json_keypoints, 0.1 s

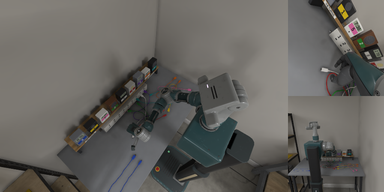R 407 108 61, 3 -23 -97, 99 12 0, 16, tips 15 25 125, 15 69 125, 6 44 73, -10 40 66, -21 39 60. Base. Camera 120 353 1119, 34 -44 -83, -79 -61 0
{"arm": {"points": [403.5, 135.5, 177.9, 388.6, 105.6, 61.2, 424.6, 109.8, 61.2], "thumb": [15.0, 25.3, 124.7], "index": [15.1, 68.9, 125.3], "middle": [6.1, 44.3, 73.0], "ring": [-10.1, 40.3, 66.1], "little": [-21.0, 38.9, 59.5]}, "base": [0.0, 0.0, 0.000]}

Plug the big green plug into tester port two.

{"arm": {"points": [403.4, 135.9, 177.5, 388.8, 105.7, 60.9, 424.1, 109.8, 60.8], "thumb": [15.1, 25.5, 124.7], "index": [15.0, 69.0, 125.3], "middle": [6.2, 43.3, 73.9], "ring": [-10.1, 40.3, 65.9], "little": [-21.1, 39.1, 59.3]}}
